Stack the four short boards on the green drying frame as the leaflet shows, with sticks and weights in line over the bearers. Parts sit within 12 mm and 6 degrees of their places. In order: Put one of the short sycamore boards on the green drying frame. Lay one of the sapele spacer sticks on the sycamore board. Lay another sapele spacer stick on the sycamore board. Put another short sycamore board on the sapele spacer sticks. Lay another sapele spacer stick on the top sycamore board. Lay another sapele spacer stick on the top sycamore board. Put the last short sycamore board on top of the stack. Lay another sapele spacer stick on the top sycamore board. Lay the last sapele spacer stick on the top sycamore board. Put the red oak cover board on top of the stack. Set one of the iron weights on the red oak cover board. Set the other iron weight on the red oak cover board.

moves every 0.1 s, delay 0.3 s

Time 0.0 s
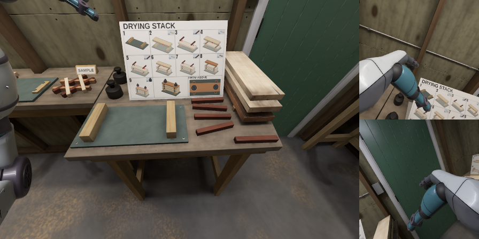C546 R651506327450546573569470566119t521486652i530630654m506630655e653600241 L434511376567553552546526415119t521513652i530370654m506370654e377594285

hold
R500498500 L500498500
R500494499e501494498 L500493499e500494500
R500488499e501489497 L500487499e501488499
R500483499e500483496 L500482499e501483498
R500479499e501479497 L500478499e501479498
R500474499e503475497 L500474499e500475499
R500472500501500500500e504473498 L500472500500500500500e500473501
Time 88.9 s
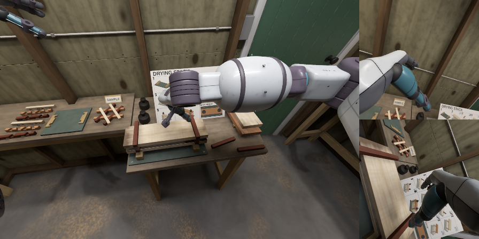C546 R500603364531591526438498578081t521489653i521626654m509554593e616548328 L394521375567553552545527415119t521514652i530370654m506370654e362602270

R538503519497525508500e519505487
R538501519498525508500e518505486
R538502519499525508500e516505486
R539503518499525508500i500503499e517505485
R539504518500525509500e515504486
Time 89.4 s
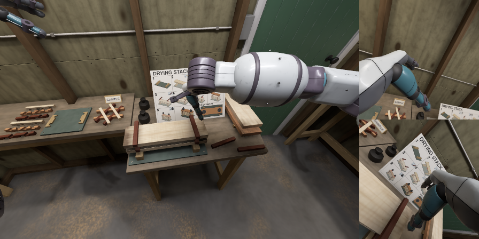C546 R520603373524597506481498598084t521486652i521627654m509554593e626550321 L394520375567552552545527415119t521514652i530370654m506370654e362602270

R539504519502525508500
R538505519502525508500
R537505519503525508500
R538505519504525508500
R537506518505525508500e510504489
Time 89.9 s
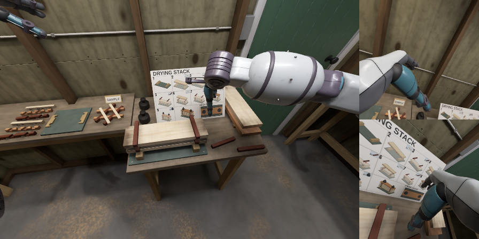C546 R539605383508600499527499596086t521486652i521629653m509554593e635553313 L394520375567552552545527415119t521514652i530370654m506370654e362602270

R537506519505525507500e508502491
R536507519506525506500e506504493
R535508520507525506500e504507494
R534509520507525506500e502508496
R534509521508525505500e500507498
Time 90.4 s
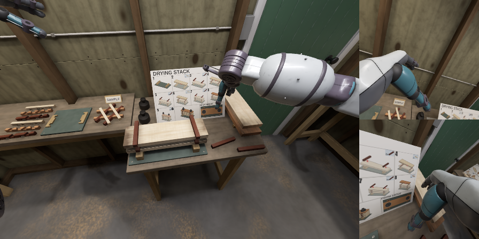C546 R558608394494600506568499573086t521486652i521629653m509554593e640556307 L394520375567552552545527415119t521514652i530370654m506370654e362602270

R534511521508525504500
R534512524508524503500
R536516527508523502500
R534519527507518501500
R529521524504512500500e495506504
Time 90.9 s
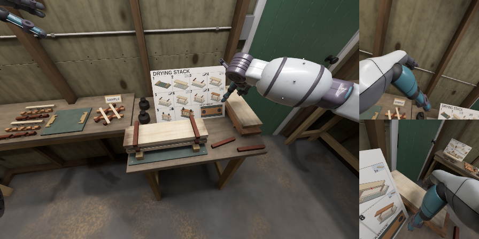C546 R577614406491597523594500535086t521486652i521629653m509554593e640560306 L394520375567553552545527415119t521514652i530370654m506370654e362602270

R519518517503506500500
R510515509
R503509503501500499500
R500503501
hold
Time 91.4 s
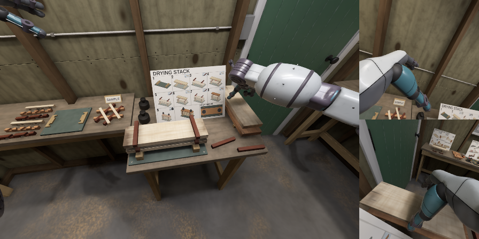C546 R590623417495595531599500516086t521486652i521629653m509554593e638564307 L394520375567553552545527415119t521514652i530370654m506370654e362602270

hold
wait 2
Ri501500500m500500501
Ri503501500m499501514
Ri505501500m498515539
Ri507502500m497550555
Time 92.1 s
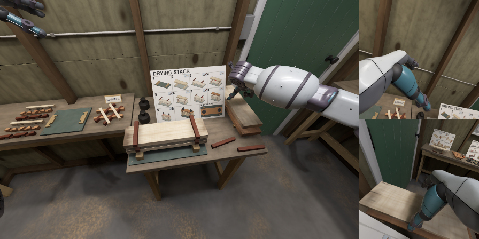C546 R590624418495595531599499516085t521486652i522629653m509554593e638565308 L394520375567553552545527415119t521514652i530370654m506370654e362602270

Rm498565544
Rm499552519
Rm500531503
Rm500514499
hold
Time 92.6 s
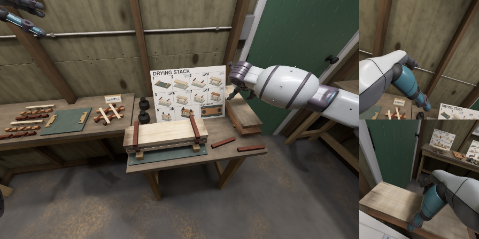C546 R590624418495595531599499516116t521486652i529628654m506616655e638565307 L394520375567553552545527415119t521514652i530370654m506370654e362602270

hold
Rm500501500
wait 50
R499508500
R497515499500500501500
R497520499
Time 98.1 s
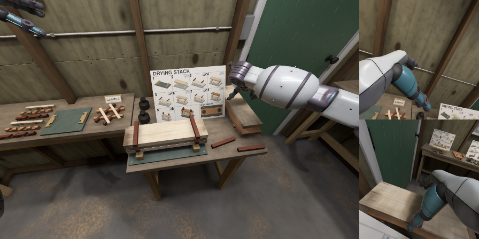C546 R590624418495595531599499516119t521486652i530628654m506630654e638565307 L394520375567553552545527415119t521514652i530370654m506370654e362602270

R498519500
R499519500
R499514500
R499507500
hold
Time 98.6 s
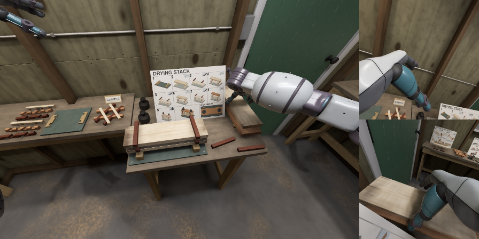C546 R589633417495595531599500516119t521486652i530628654m506630654e637569307 L394520375567553552545527415119t521514652i530370654m506370654e362602270

hold
Rt500507501i500498500m500497500
Rt500511502i500495501m500494501
Rt500513501i500493500m500491500
Rt500502501i500505499m500490500
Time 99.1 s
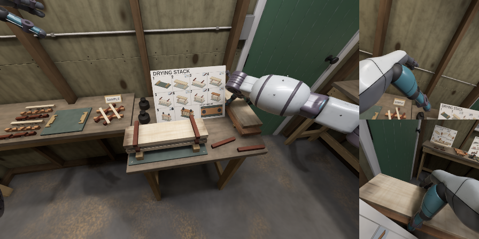C546 R589635417494595531599500516119t521488652i529627655m506630654e636570307 L394520375567553552545527415119t521514652i530370654m506370654e362602270

Rm500489500
R501500500t500510502i500497501m500499501
Rt501528502i500484503m500495500
Rt501543500i500477503m500490500
Rt502546499i500474503m500487500
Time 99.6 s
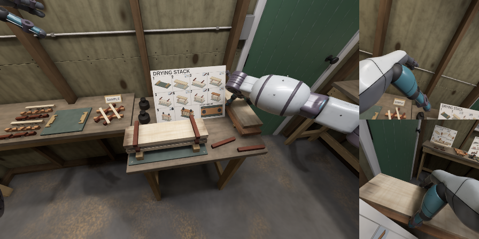C546 R589635417494595531599500516110t521492653i529624655m506620655e636570307 L394520375567553552545527415119t521514652i530370654m506370654e362602270

Ri499474503
Ri499475503
Ri499475503
hold
R500499500e501496500
R500492500e502493500
R500483500e503491500
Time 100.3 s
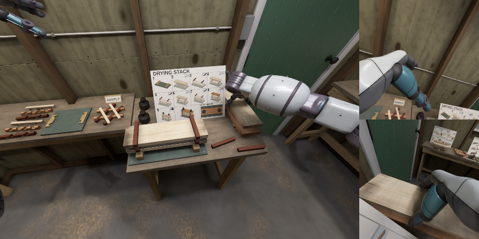C546 R589635417495595532599500516106t521495653i530622656m506619655e636570308 L394520375567552552545527415119t521514652i530370654m506370654e362602270

R500476500500500501500
R500472500i499480501m501486499
R501469499t501530495i500494497m501481499
R501461500t498490500i501500496m500483500
R501455500t498480501i501503497m500490500e503482502
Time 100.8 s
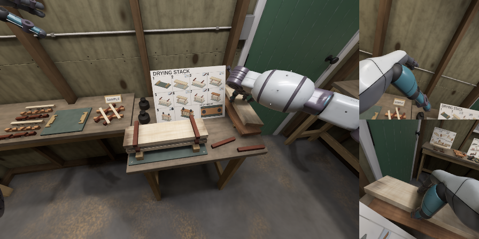C546 R589626417495595532599500516049t523533653i529595660m506610655e638566308 L394520375567552552545527415119t521514652i530370654m506370654e362602270

R500470500t498478501i501507498m500499500e501486502
R500488500t500484500i500509499m500507500
Rt500488500i500510499m500510500
Rt500488500i500510500m500511500
R500500501t500491500i500508500m500509500
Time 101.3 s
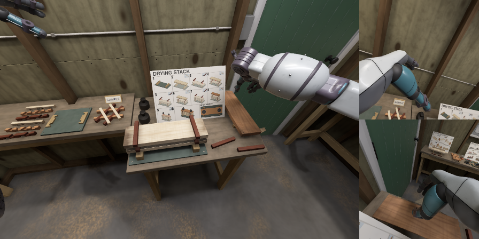C546 R589611418494595532599500516063t521517653i530600655m506600654e639560308 L394521375567552552545527415119t521514652i530370654m506370654e362602270

Rm500505500
hold
hold
hold
hold
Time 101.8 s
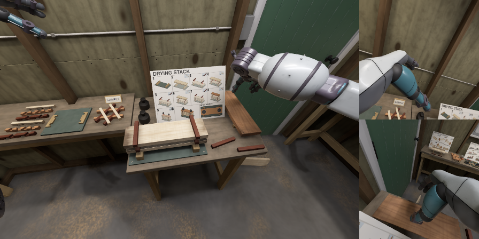C546 R589611418494595532599500516087t521504653i530611655m506612654e639560308 L394521375567553552545527415119t521514652i530370654m506370654e362602270

hold
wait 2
B500498500
B500495500
B501493500
R502501500 B501491500
